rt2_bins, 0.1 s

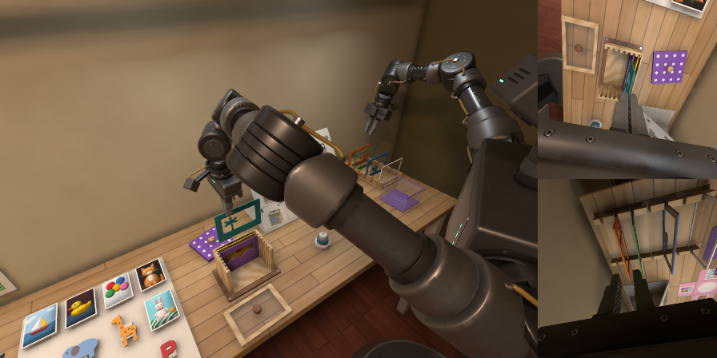R 512 -638 191, 19 24 -95, -92 38 -9, 18. L 629 201 265, 6 -3 -100, 93 -37 6, 1. Base. Camera 201 577 721, 50 -67 -55, -82 -57 -5

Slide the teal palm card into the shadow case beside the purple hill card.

0 130 121 118 131 133 128 212 129 129 119 129 130 128 255 128 128 128
